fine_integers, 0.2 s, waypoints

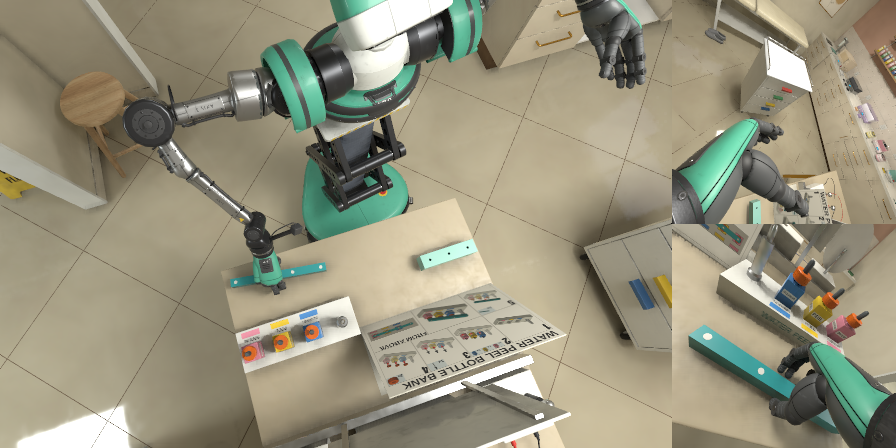R 337 -437 26, 0 1 -100, 96 -28 -1, 39, tips 15 20 124, 24 74 125, 6 73 125, -10 40 66, -22 39 60. L 384 315 545, 86 -39 -34, -22 -87 44, 96, tips 15 12 123, 21 -106 124, 4 -106 125, -13 -107 122, -28 -104 102. Base. Camera 543 -348 1110, -24 12 -96, 45 89 0
33700,-43690,2576,-25077,-18761,-35,3867,1496,1995,12428,2374,7388,12535,622,7336,12550,-989,4039,6624,-2163,3871,5984,38392,31542,54465,22243,669,14043,9600,1504,1197,12309,2112,-10563,12425,395,-10617,12530,-1256,-10691,12154,-2814,-10439,10221,0,0,0

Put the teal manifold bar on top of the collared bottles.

33644,-43631,2525,-25123,-18630,-159,612,1491,2972,12398,2381,6305,12547,622,6102,12552,-992,4063,6629,-2099,3962,5928,38359,31489,54512,22209,657,14067,9600,1501,1195,12310,2112,-10562,12425,394,-10616,12531,-1257,-10692,12153,-2815,-10439,10221,18,37,-1
